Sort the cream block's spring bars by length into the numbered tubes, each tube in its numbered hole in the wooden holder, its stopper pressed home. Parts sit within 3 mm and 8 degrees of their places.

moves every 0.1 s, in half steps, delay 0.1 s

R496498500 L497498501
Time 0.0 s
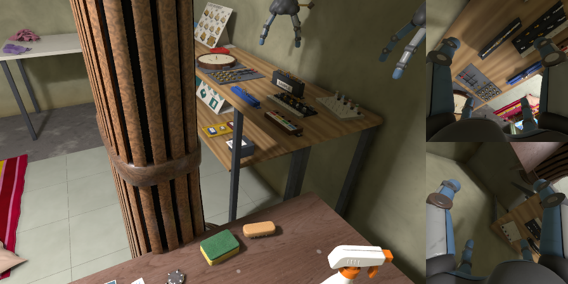C534 R646566440500600500450500586195t500390679i609500679m500609679r391500679e598501347 L578579582500600500550500414195t500610679i610500679m500390679r390500679e532515488

B501503500
R497498501 B502512500
L495500502 B504524500
B506536499
B507546499
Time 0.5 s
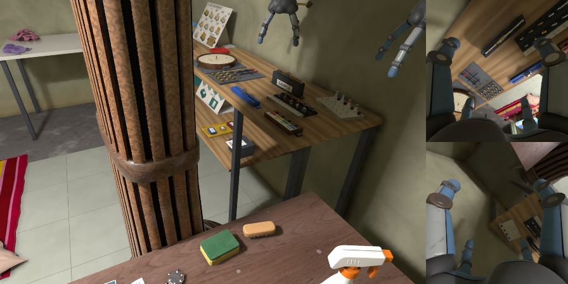C534 R644566445499600501450499586195t500390679i609500679m500609679r391500679e597501352 L576578587499600501550501413195t500610679i610500679m500390679r390500679e530514493

B508553500
B510558500
B510561500
B510561499
B509558499
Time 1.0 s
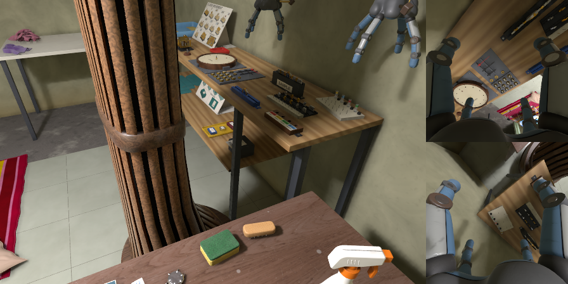C534 R632565476500600500450500586195t500390679i609500679m500609679r391500679e586501380 L565579618500600500550500413195t500610679i610500679m500390679r390500679e519514521

B509554499
B508547500
B507539500
B505529500
B502517500
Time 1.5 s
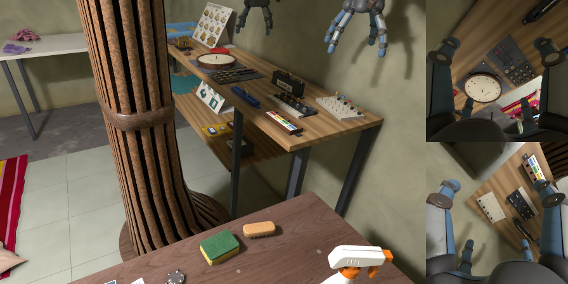C534 R623565501500600500450500587195t500390679i609500679m500609679r391500679e576501405 L555579643500600500550500413195t500610679i610500679m500390679r390500679e509515547

hold
hold
hold
hold
hold
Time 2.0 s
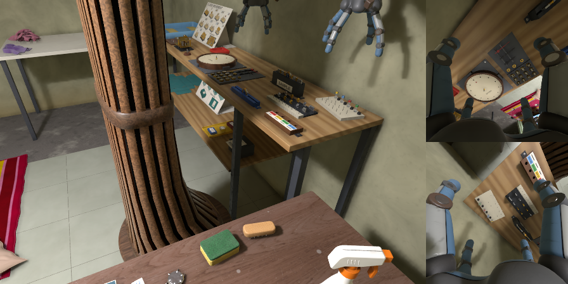C534 R622566501500600500450500587195t500390679i609500679m500609679r391500679e574501409 L555579643500600500550500413195t500610679i610500679m500390679r390500679e508515551

hold
hold
hold
hold
hold
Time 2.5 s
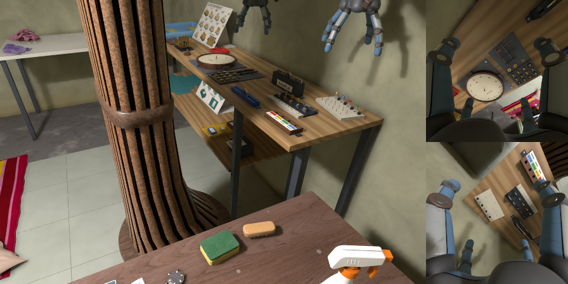C534 R622565503500600500450500587195t500390679i609500679m500609679r391500679e574501410 L555579645500600500550500413195t500610679i610500679m500390679r390500679e508515551

R499506502500506500500t500504500i496500500m500496500r504500500
R501516507500512500500t500509500i491500500m500491500r509500500
R502526514500520500500t500511500i489500500m500489500r511500500
R502532519500526500500t500505500i499500500m500499500r501500500
R504538520500530500500t500508502i486500503m500486503r514500503
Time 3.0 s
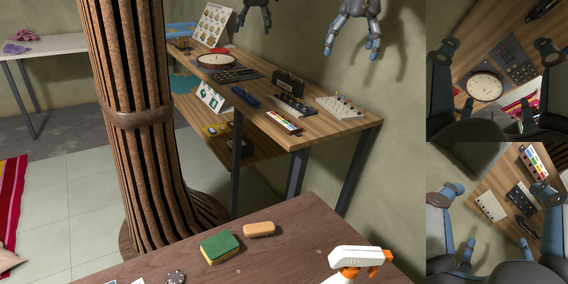C534 R623570504499600500461500592179t500401679i599500679m500599679r401500679e573503412 L555579644500600500550500413195t500610679i610500679m500390679r390500679e508514551

R505542518499532497500t500496500i499500500m500498500r501500500
R505542518499534497500t500500499i498500499m500498499r502500499
R507542519501534498500t500501499i502500498m500502498r498500498
R508542517501532498500t500507501i491500501m500491501r509500501
R505542518501532498500t500524502i465500501m500465501r535500501
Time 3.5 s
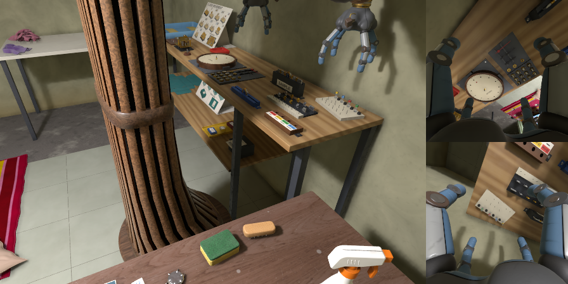C534 R626582509499600500491500600173t500403679i596500679m500595679r404500679e570509420 L555579644500600500550500413195t500610679i610500679m500390679r390500679e508515551

R507542519501534498500t500500499i502500499m500502499r498500499
R506542520501532498500m500512498
R507542519501532498500
R505542518501534498500
R505542518501534498500t500499500e504504535
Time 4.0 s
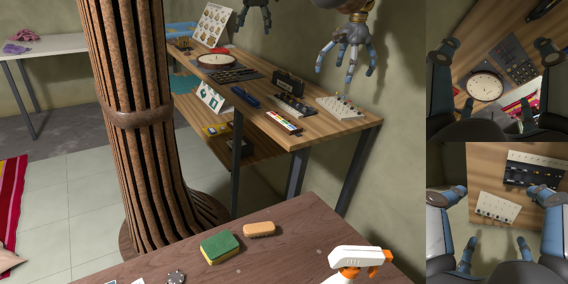C534 R629595514499600500523500597170t500405679i595500679m500594679r405500679e566514429 L555579645500600500550500413195t500610679i610500679m500390679r390500679e508515551

R505540518499532497500
R508538517499530497500
R506536516501528498500
R503526512501520498500
R501514507501512498500
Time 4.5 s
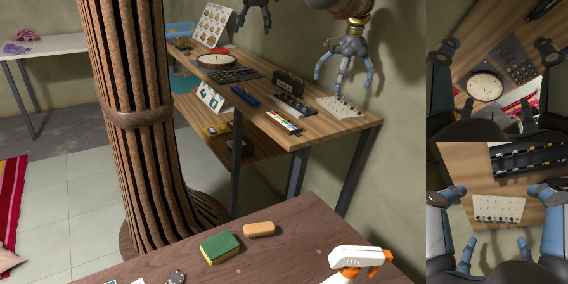C534 R631606519500600500550500587172t500404679i596500679m500595679r404500679e566515438 L555579645500600500550500413195t500610679i610500679m500390679r390500679e508515551

R499504502501506498500
hold
R496498500500500500500
hold
R497502501
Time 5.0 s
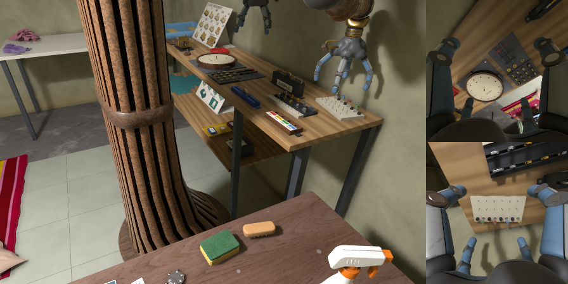C534 R631607519500600500554500584172t500404679i596500679m500595679r404500679e566516440 L555579644500600500550500413195t500610679i610500679m500390679r390500679e508515551

R504514502
R511530505
R518550508
R522564510
R521568508
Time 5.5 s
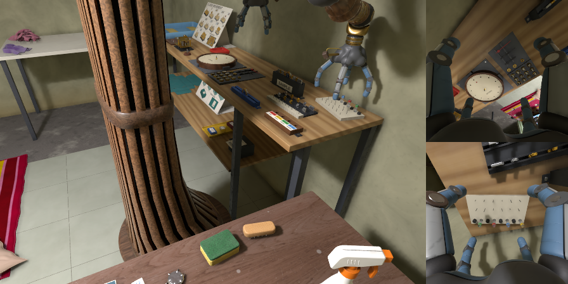C534 R635617521499600500554500584172t500404679i596500679m500595679r404500679e568514445 L555579644500600500550500413195t500610679i610500679m500390679r390500679e508515551

R514566507
R505560503
R502550501 L496498500
R498536499
R496522498
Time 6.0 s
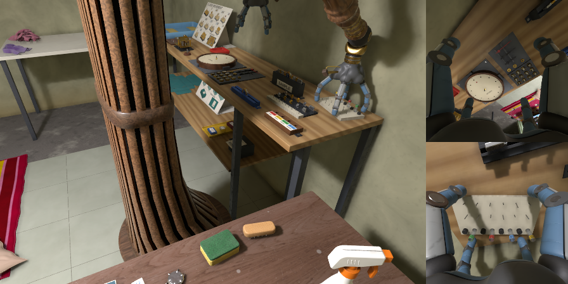C534 R638634522499600500554500584172t500404679i596500679m500595679r404500679e571511459 L555579645500600500550500413195t500610679i610500679m500390679r390500679e508515551

R495510497
hold
Rt500507500i494500500m500494500r506500500
Rt500513500i488500500m500489500r512500500
Rt500512500i487500500m500488500r513500500
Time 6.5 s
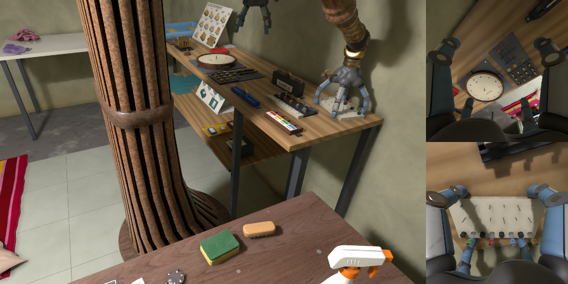C534 R638636522500600500554500584166t500407679i594500678m500593679r406500678e571510462 L555579645500600500550500413195t500610679i610500679m500390679r390500679e508515551

Rt500499501i498500501m500499501r502500501
Rt500498501i496500501m500496501r504500501
Rt500502501i492500502m500492502r508499502
R492500494500496500500i491500501r509500501
R488502483500490500500t500507500i488501501m500489500r512500501
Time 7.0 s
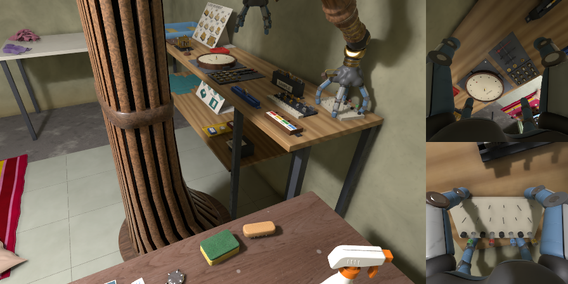C534 R638636522500600500553499585157t500411680i588500679m499587679r413500679e571510462 L555579645500600500550500413195t500610679i610500679m500390679r390500679e508514551

R484502473500482500500m502490500
R480502467500478500500i490500501m502489500e497506470
R481502465499478502500m503489500r509497500e498504471
R482502467499480502500r509496500e495506478
R486500478500486500500t500502500i495500500m502495500r504498500e497504488
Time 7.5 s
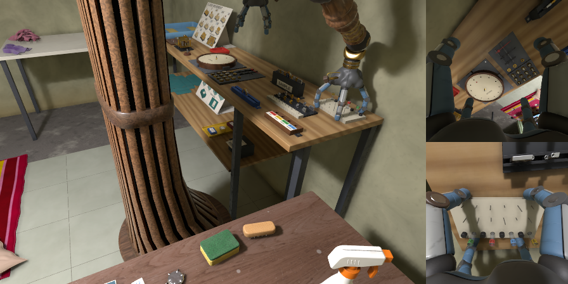C534 R635636516500600501538499592153t500413679i586499679m498586679r415502679e569513453 L555579645500600500550500413195t500610679i610500679m500390679r390500679e508515551

R490500489t500501500i500501500m500501500r499500500e502498501
Rt500499500i501501500m500502500e507496510
Ri501501500m500502500r498500500
R496500498t500498500i502500500m500502500r498499500
Rt500497500i503500500m500503500r497499500
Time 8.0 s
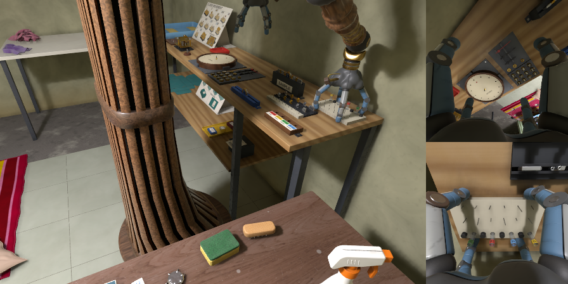C534 R634636514500600501535499594157t500411679i588500679m498588679r414503678e568514449 L555579645500600500550500413195t500610679i610500679m500390679r390500679e508514551

Rt500492500i509500500m501507500r490498501
Rt500491499i510500500r488497500
Rt500495500i509501500m501504500r489497500
R496500498499498502500t500499500i505501500m501502500
Rt500501500m501501500
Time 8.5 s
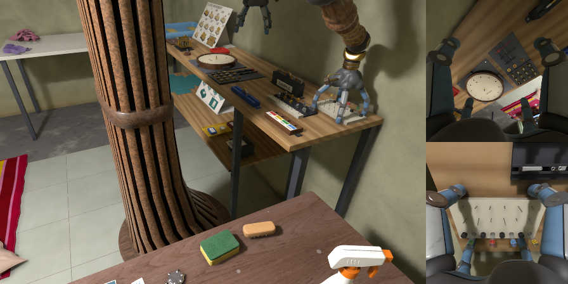C534 R634636514500600501534499594173t500402679i598500679m499595679r401500679e568514449 L555579645500600500550500413195t500610679i610500679m500390679r390500679e508514551

R496498498500500500500i499500500
R496490498t500501500i497500500r501500500
R496476498i496500500r503500500
R496458498t500504501i496500501m500495501r505501501
R495440496t500501500i499500500m501500500r502501500
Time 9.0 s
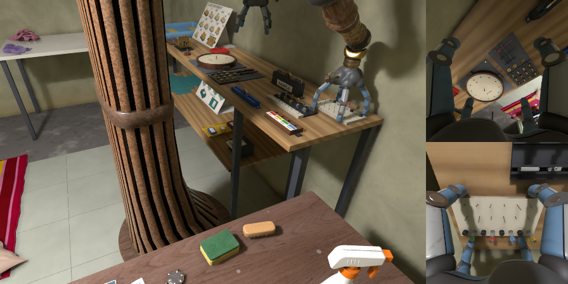C534 R634633514500600500534500594172t500404679i596500679m500596679r402499679e568515448 L555579645500600500550500413195t500610679i610500679m500390679r390500679e508514551

R493430486t500501500i497500500m500497500r503500500
R489434473t500503501i492500501m500493501r508500501
R487448467t500499500i501500500m500502500r500500499
R488466470
R491482481m500505499r496500499
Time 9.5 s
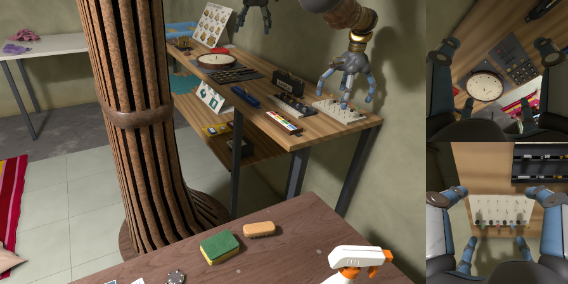C534 R632617508501600501534499594166t500406680i592500680m500592680r407500679e563517435 L555579645500600500550500413195t500610679i610500679m500390679r390500679e508514551

R494492493
hold
hold
R496498500
hold
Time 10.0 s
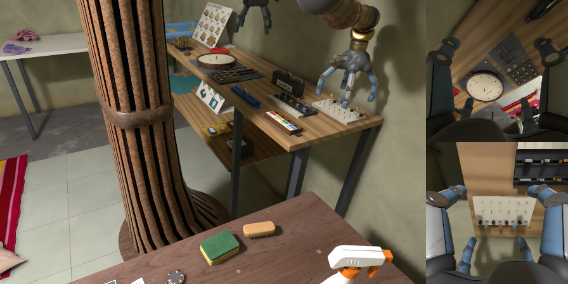C534 R632616506500600500534500594171t500405679i595500679m500595679r404500679e561518433 L555579645500600500550500413195t500610679i610500679m500390679r390500679e508514551

hold
R493496501
R493496501
hold
R496498500
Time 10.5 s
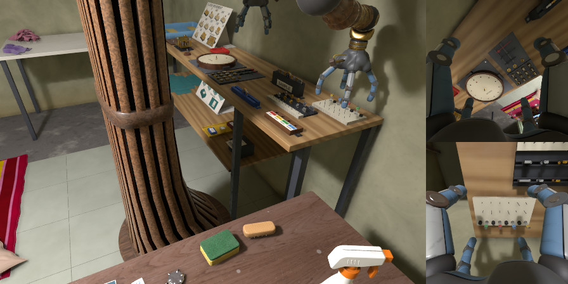C534 R631615506500600500534500594171t500405679i595500679m500595679r404500679e561518433 L555579645500600500550500413195t500610679i610500679m500390679r390500679e508514551

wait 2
Rt500498500i505500499m500502500r495500500
Rt500495500i520500496m500506500r480500496
Rt500491501i531500491m500508501r469500491
Rt500491501i538500484m500507501r462500483
Rt500495500i528500485m500507500r472500485
Rm500506499
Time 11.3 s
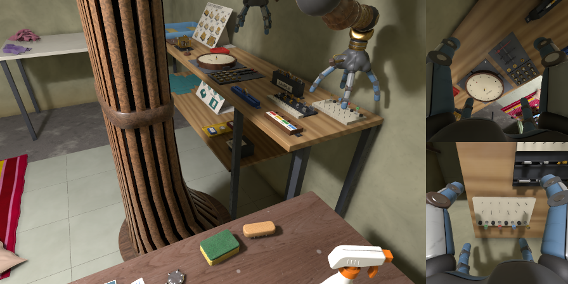C534 R631615506500600500534500594189t500395680i626500671m500604680r373500670e561518433 L555579645500600500550500413195t500610679i610500679m500390679r390500679e508514551

Rt500496499i509500492r493500495
Rr495500496
Rt500499500m500499500
R498498499500510500500t500506500m500493500
R498500499500522500500t500512500m500488500e506498507
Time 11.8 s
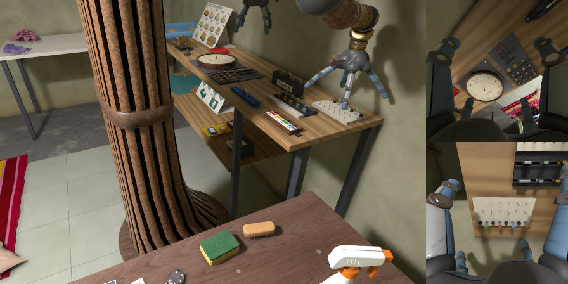C534 R631615506500600500534500594195t500390679i645500658m500609679r355500658e561518433 L555579645500600500550500413195t500610679i610500679m500390679r390500679e508514551

R498500499500530500500t500511500m500489500
R499500497500534500500t500509500m500489500
R498500499500536500500t500506500m500489500
R499500497498536499500t500505500m500489500
R499500497498534499500t500505500m500489500
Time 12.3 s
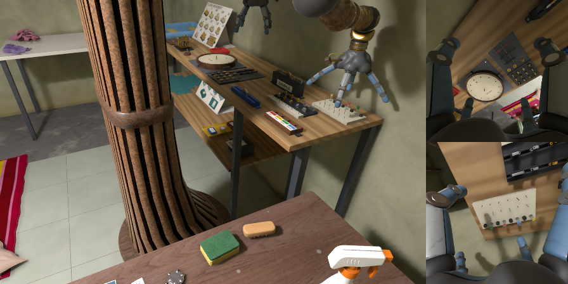C534 R632616506500600501559500581166t500406680i645500657m500591679r354500658e559520434 L555579645500600500550500413195t500610679i610500679m500390679r390500679e508514551

R499500497500534500500t500507500m500489500
R498500499501534498500t500508499m500489500
R498502499501534498500t500508499m500488500
R499502497500536500500t500508500m500488500
R501500498500536500500t500508500m500488500e508496511
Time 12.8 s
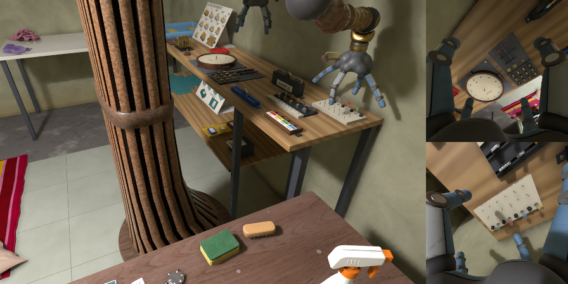C534 R632617506500600501582500557137t500417679i645500657m500574679r354500658e556522437 L555579645500600500550500413195t500610679i610500679m500390679r390500679e508514551

R501500498498534499500t500508500m500488500
R501500498498534499500t500508500m500488500
R499500497500534500500t500509500m500488500
R499502497500534500500t500512500m500488500
R499502497500534500500t500512500m500487500
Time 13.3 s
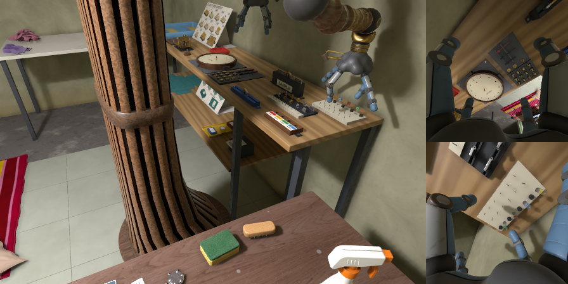C534 R633617505500600500597500525106t500430679i645500657m500556679r354500658e555522439 L555579645500600500550500413195t500610679i610500679m500390679r390500679e508514551

R500502496501536498500t500512500m500487500
R502502496501536498500t500512500m500487500
R502504496500534500500t500512500m500487500
R504506495500530500500t500512500m500487500
R507508494500526500500t500512500m500487499
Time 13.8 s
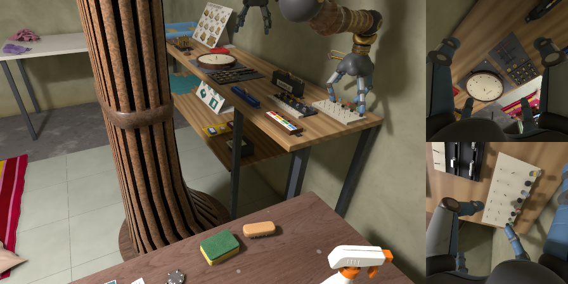C534 R634619504500600500600500491068t500450679i645500657m500537679r354500658e553524442 L555579645500600500550500413195t500610679i610500679m500390679r390500679e508514551

R504506495500516500500t500512500m500486499
R499500497t500512500m500492500
Rt500512500m500495500
Rt500512500m500495500
Rt500513500m500494500
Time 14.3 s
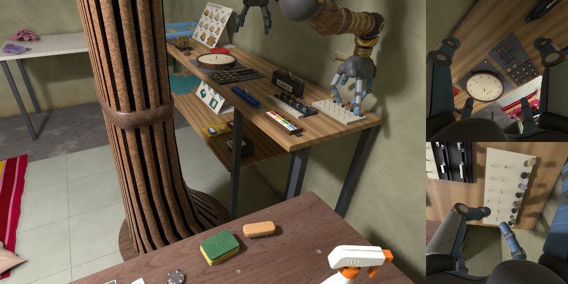C534 R636620503500600501598500479033t500469679i645500657m500522679r354500658e554523443 L555579645500600500550500413195t500610679i610500679m500390679r390500679e508514551

Rt500505500m500497499
R498498499t500506496i499500501m500488494r503500502
Rt500504500i501500500m500499500r499500500
Rt500505498i500500501m500494497r500500501
Rt500510495i497500503m500487492r504500504
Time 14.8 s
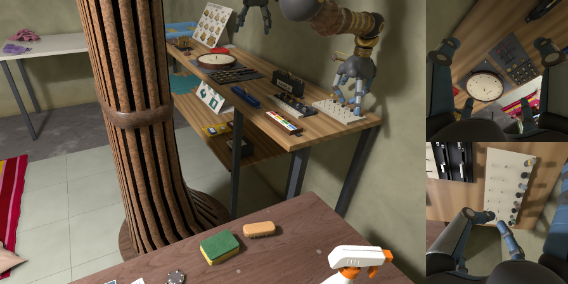C534 R636620503500600501598500479010t500482677i646500657m500512676r356500659e554523443 L555579645500600500550500413195t500610679i610500679m500390679r390500679e508514551

Rt500501501i499500501m500503502r500500499
Rt500502500i498500502m500498500r501500500
Rt500507496i493500506m500490494r501500500
Rt500498502i501500499m500506503r495500496
R497504501r491500492
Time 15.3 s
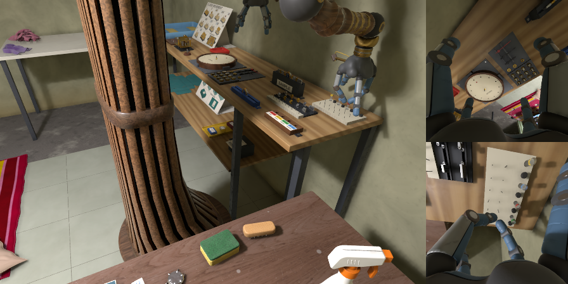C534 R636620503500600501598500479000t500489675i643500660m500506674r361500664e554523442 L555579645500600500550500413195t500610679i610500679m500390679r390500679e508514551

R497510501
R496512498r495500496e514492502
R496512498r497500497
R498508499r499500499
hold
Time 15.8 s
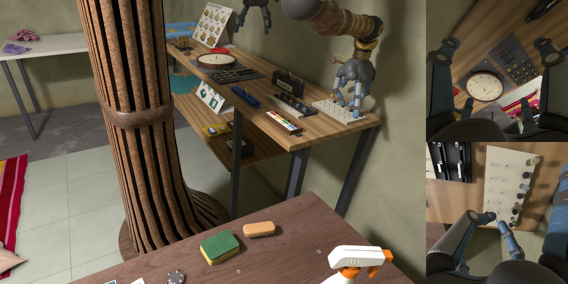C534 R636623503500600500598500479011t500485679i646500658m500515679r355500658e555523443 L555579645500600500550500413195t500610679i610500679m500390679r390500679e508514551

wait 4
R497498501
hold
hold
R500512504
R501526507
